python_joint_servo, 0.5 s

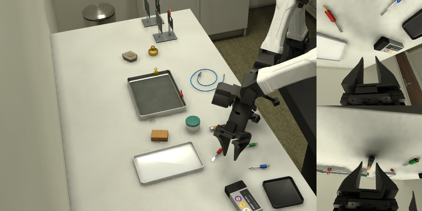R joints 47 23 124 2 116 35, 370 -43 27, 64 4 -77, -8 100 -2, 38. L joints 24 26 97 43 124 66, 461 188 98, 40 42 -81, -72 70 1, 34. Camera 746 1089 1112, -6 -76 -65, -99 13 -6
right.servo_j([0.823, 0.405, 2.160, 0.037, 2.026, 0.606])
right.gripper.move(0.038)
left.servo_j([0.419, 0.452, 1.700, 0.752, 2.156, 1.144])
left.gripper.move(0.034)

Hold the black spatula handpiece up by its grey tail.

right.servo_j([0.823, 0.455, 2.166, -0.034, 2.030, 0.614])
